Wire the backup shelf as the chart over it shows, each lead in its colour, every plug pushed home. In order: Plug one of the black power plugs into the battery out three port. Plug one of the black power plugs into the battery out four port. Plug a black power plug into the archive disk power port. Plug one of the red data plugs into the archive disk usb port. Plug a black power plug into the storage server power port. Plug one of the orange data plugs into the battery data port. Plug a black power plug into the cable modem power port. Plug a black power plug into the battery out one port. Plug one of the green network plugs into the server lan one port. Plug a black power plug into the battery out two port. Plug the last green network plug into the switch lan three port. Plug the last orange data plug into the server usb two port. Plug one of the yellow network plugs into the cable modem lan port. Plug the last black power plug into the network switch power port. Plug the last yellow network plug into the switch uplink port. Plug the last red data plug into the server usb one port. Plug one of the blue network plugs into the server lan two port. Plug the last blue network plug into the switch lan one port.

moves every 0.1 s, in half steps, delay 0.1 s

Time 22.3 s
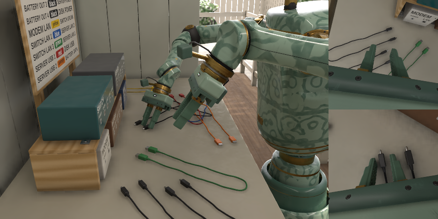C523 R478626508461582458426499568023e526556594 L505573406443582499498500600030e597537369

hold
hold
hold
hold
R502480500
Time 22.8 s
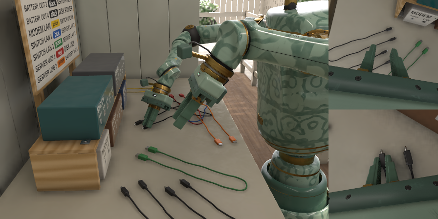C523 R478626508461582458426499568011e527556594 L505573406443582499498500600030e597537369

R500452500500502498500
R494436498498518500500
R492446494500536500500
R486470490500552500500
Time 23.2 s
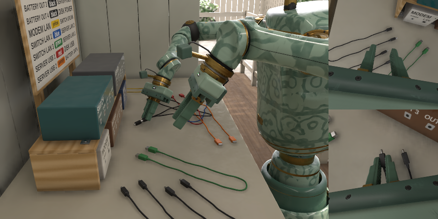C523 R477615507456582463436500576011e526550593 L505573406443582499498500600030e598537369

R484492488500558500500
R484502490500562500500
R484504490500562500500
R478508490500558500500
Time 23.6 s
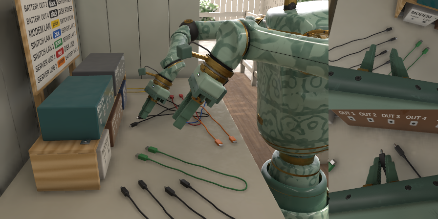C523 R473615505444582487479501598011e523549581 L505573406443582499498500600030e597537370

R472512492500550500500
R466516495500530500500e497500448
R466516497500512500500e499502468
R476508500e500504486
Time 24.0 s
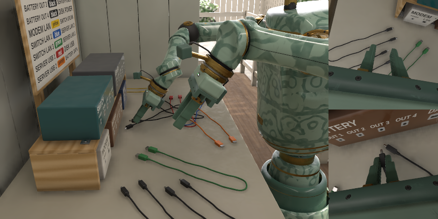C523 R467618504443582498498500600011e522550569 L505573406443582499498500600030e598537370

R492504500
hold
hold
hold
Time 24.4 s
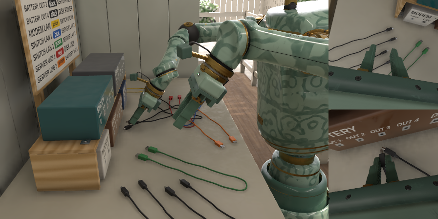C523 R466618504443582498498501600011e522551569 L505573406443582499498500600030e598537369

hold
R488496506
R476494512
R474494512
R478496506
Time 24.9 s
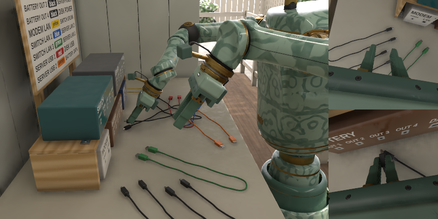C523 R462618506443582498498501600011e522551569 L504573406443582499498500600030e598537369

R482496502
R484498500
R484498500
R486500500
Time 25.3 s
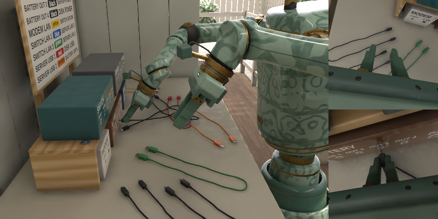C523 R458617506443582498498501600011e522551568 L505573406443582499498500600030e598537369

hold
R492500500
hold
hold
R484500500
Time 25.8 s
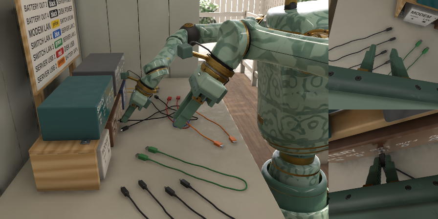C523 R458617506444583498498501600011e522551567 L505573406443582499498500600030e598537370

R476500500
R474500500
R474500500
hold
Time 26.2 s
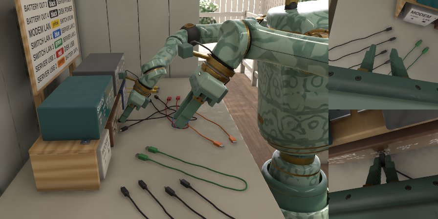C523 R456617506444583499498500600011e522552566 L505573406443582499498500600030e598537370

hold
hold
R492498502
R500498502500500506512
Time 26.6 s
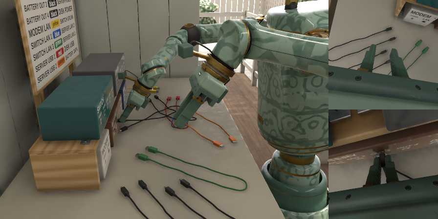C523 R456617506444583499498500600011e522552566 L505573406443582499498500600030e598537369

R502498500
R502498500
hold
R504496502
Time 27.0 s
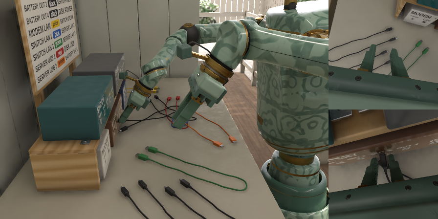C523 R456617506443582499498500600023e522551567 L505573406443582499498500600030e597537369

R518484500
R536468501
R562460505500502502500
R578462517500506502500
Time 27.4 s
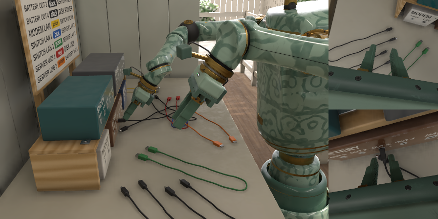C523 R463612506442581499499501600023e522546571 L504573406443582499498500600030e597537369

R565474551500522502500
R541486587502540502500
R520496606502552500500
R508500614500556498503
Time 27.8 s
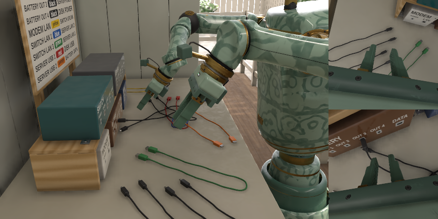C523 R473608521442580513523501597023e523539579 L505573406443582499498500600030e598537369

R506500616500556498500
R506500616502556498500
R506500614502556498500
R506502614500556500500
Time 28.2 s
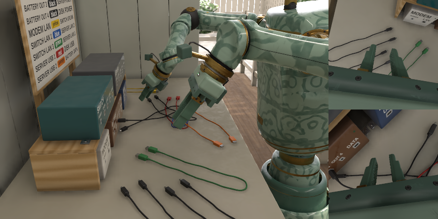C523 R474608548454581537563500578026e525537589 L505573406443582499498500600030e598537369

R508500614500554500500
R510502612502554500500
R508504608502554498500
R508508600500550500500
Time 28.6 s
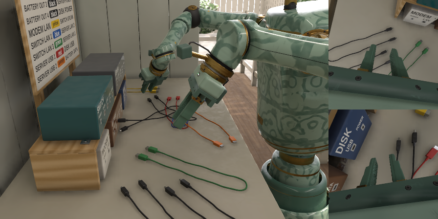C523 R476609568469581550585500552026e528536597 L505573406443582499498500600030e598537369

R507522566500534500500e508522524
R504532530500516500500
R502524508
hold
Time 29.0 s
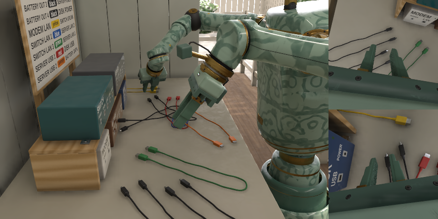C523 R477614577477581554592500538026e529541601 L504573406443582499498500600030e598537369

R500500500
hold
R500502498
R504518498500502498500
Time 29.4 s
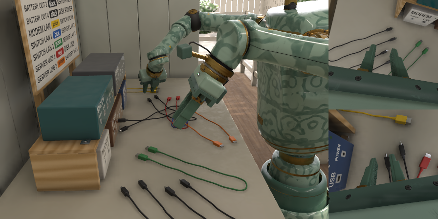C523 R477614577477581554592501538026e529541601 L504573406443582499498500600030e597537369

R506536498498504498500
R506544498
R504538500
R502528500
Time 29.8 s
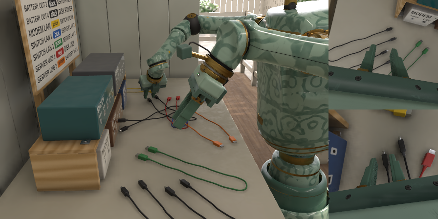C523 R478622577479581554593500537026e528546599 L504573406443582499498500600030e597537369

R502518500498500500500
R502512500
R502510500
R500508500500500500474
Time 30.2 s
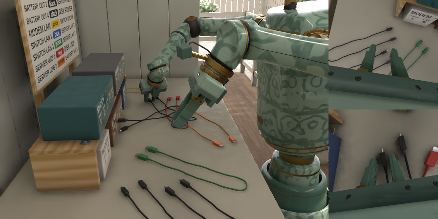C523 R478625577479582554593500536024e528548599 L505573406443582499498500600030e598537369

hold
hold
hold
hold
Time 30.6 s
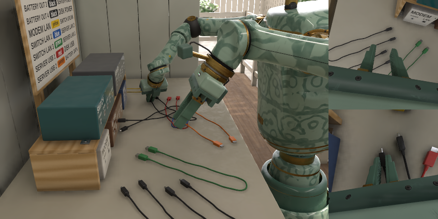C523 R478625577480581554593499536011e528548599 L505573406443582499498500600030e597537370

hold
R498478500
R500446498498498500500
R500412488500492500500
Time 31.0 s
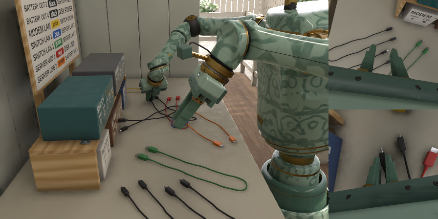C523 R478620577479582553593500537011e529544600 L504573406443582499498500600030e598537369

R500398476500484500500
R497396460500476500500
R495404448502470500500e506444490
R493426426502458500500
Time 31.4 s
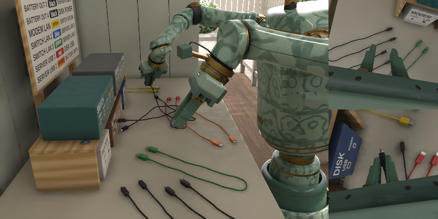C523 R477599569470582549586500552011e530531600 L505573406443582499498500600030e598537369

R489454408500446500500
R488492396500440500500
R490522392498438500500
R492546392498438500500
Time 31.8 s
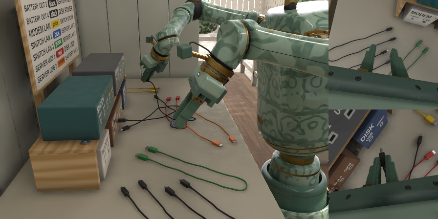C523 R475596548453582533557499582011e528529593 L505573406443582499498500600030e597537369

R492554396498440500500
R494560398498442500500e482552470
R494562400496444500500e484558470
R487560410496450500500e487556468
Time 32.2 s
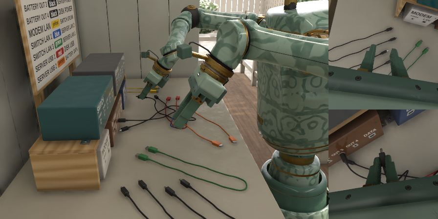C523 R473608526444582511519499598011e524539585 L505573406443582499498500600030e598537369

R479552426498458502500
R471540454498474500500
R464528481498488500500
R474516498
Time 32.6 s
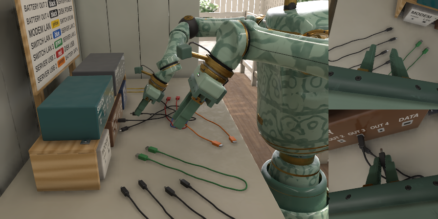C523 R466617516443582498498500600011e523546580 L505573406443582499498500600030e597537369

hold
hold
hold
R490500510
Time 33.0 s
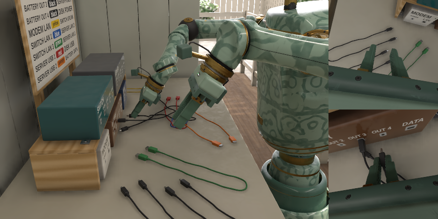C523 R466617516443582498498501600011e522547580 L505573406443582499498500600030e597537369

R478500516
R476500514
R480498508
R482498502
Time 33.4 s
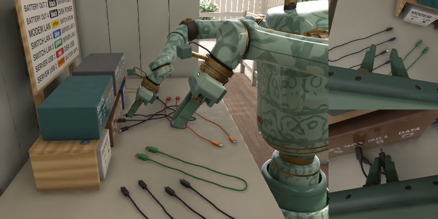C523 R460617518443582498498501600011e523548580 L505573406443582499498500600030e597537369

R484498500
R484500500
R486498500
R490500502
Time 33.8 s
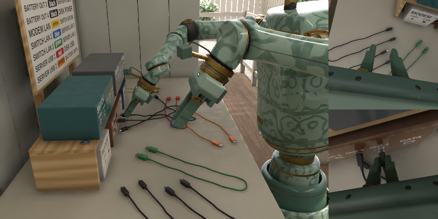C523 R458618518444583498498501600011e522549579 L505573406443582499498500600030e598537369

hold
R494500502
hold
R492500502
R486500502
R478500502
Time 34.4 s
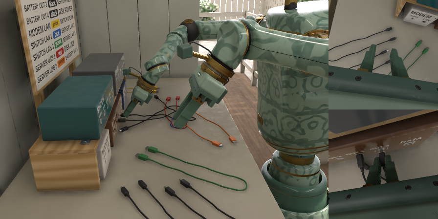C523 R458617518444583498498501600011e522549578 L505573406443582499498500600030e597537369

R476500502
R476500502
hold
R484500502
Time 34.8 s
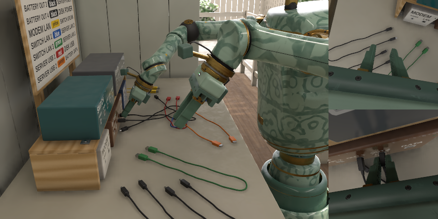C523 R456617518444583498498501600011e522549577 L505573406443582499498500600030e597537370

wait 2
R492500502
R500500502500500504512
R502500502
R504500500
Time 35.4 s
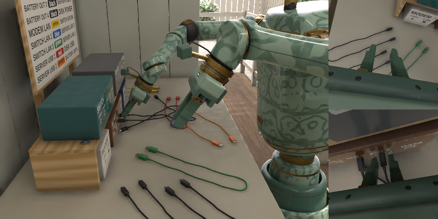C523 R456618518443582498498501600023e522549578 L504573406443582499498500600030e597537369

hold
R504494500
R516482502
R536468503
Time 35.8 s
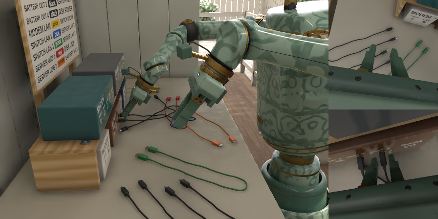C523 R458616518443582498498501600023e522548579 L504573406443582499498500600030e597537369

R562460505500504502500
R578462513502508504500
R569472547502522502500
R551486583502540500500e513478546
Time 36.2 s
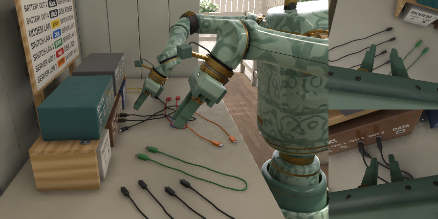C523 R471609522441581503505500600023e524539585 L505573406443582499498500600030e597537369

R532496603500550500500
R522500608500552498503
R520500612502554498500
R520500612502554498500
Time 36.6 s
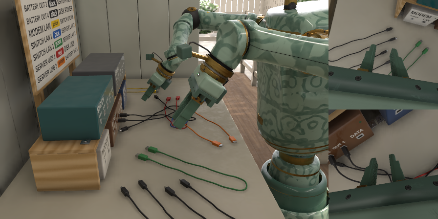C523 R477608544446581524541500591026e527537595 L504573406443582499498500600030e597537369

R520500610500554500500
R522500610500556500500
R522500612502556498500
R522500610502554498500
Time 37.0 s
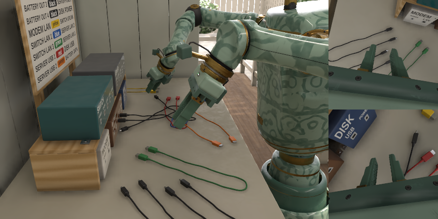C523 R482608570462581544575500566026e532535605 L505573406443582499498500600030e597537369

R522504608502552500500
R522508598500550500500
R515522564500534500500
R508532528500516500500
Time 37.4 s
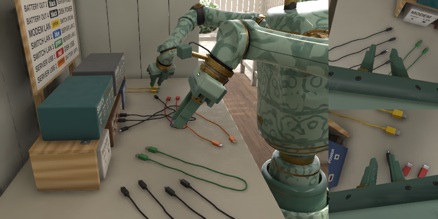C523 R486610586475581553591500542026e536537612 L505573406443582499498500600030e597537369

R502524508
hold
hold
hold
hold
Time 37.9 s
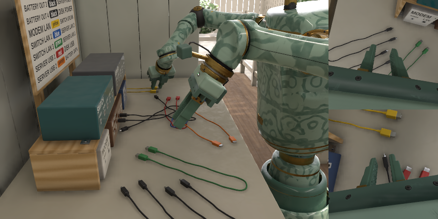C523 R486614587476581553591500541026e536538612 L505573406443582499498500600030e597537369

hold
R502520498500500498500e496520498
R502542496498500498500
R500548496
R500540496
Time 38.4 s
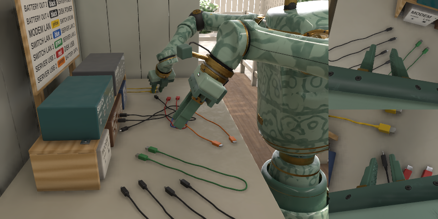C523 R486620587477582553591500541026e535543611 L504573406443582499498500600030e597537369

R502528498
R502516500
R500510500
R500508500
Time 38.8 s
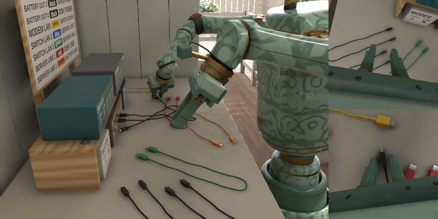C523 R486625586477582553591500541026e534546610 L505573406443582499498500600030e597537369

R500506500
R500504500500500500474
hold
hold
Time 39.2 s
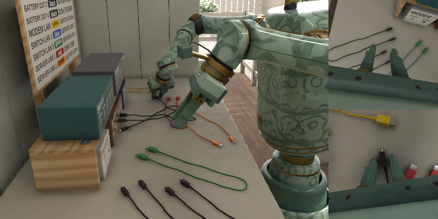C523 R486625586477581553591499540011e534546610 L505573406443582499498500600030e597537370

R498504500
hold
hold
R500480500
R498456498498496500500
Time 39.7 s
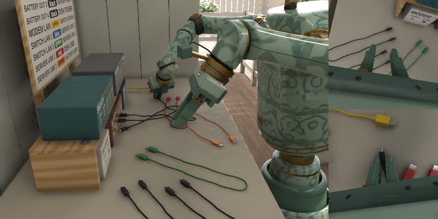C523 R486625586477581553591499541011e534546610 L505573406443582499498500600030e598537369

R494440496498484500500
R488442492500468500500
R480464488500454500500
R474488484500446500500
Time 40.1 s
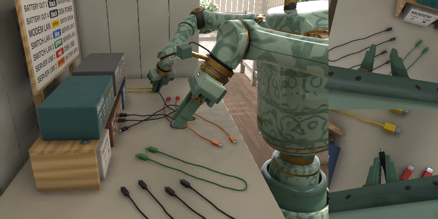C523 R484614585469582548584500555011e538539614 L505573406443582499498500600030e598537369

R472500482500442502500
R474500480500442502500
R476500480500442500500
R476500480498442500500
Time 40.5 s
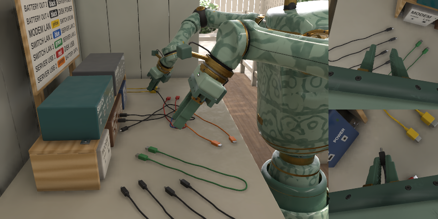C523 R478614581452582531554499584011e542540620 L505573406443582499498500600030e597537369

R476502480498442500500
R476502480498442502500
R470506482500446502500
R464510483500454500500
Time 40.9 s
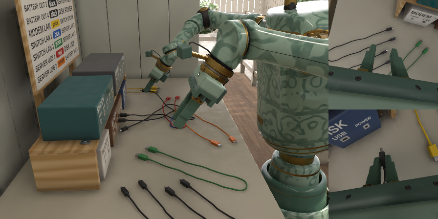C523 R473614576444582508515500599011e546542624 L505573406443582499498500600030e597537369

R462514489498472500500
R464514495498490500500
R478510500
hold
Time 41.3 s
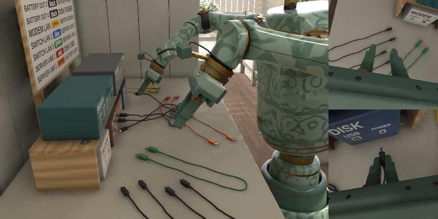C523 R465617575443582498498500600011e544544622 L505573406443582499498500600030e597537369

R500498502
hold
hold
hold
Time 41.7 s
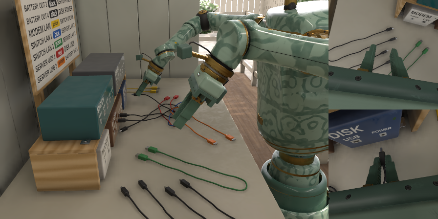C523 R465617575443582499498501600011e544544622 L505573406443582499498500600030e597537369

R490500508
R480500516
R478500514
R480500508
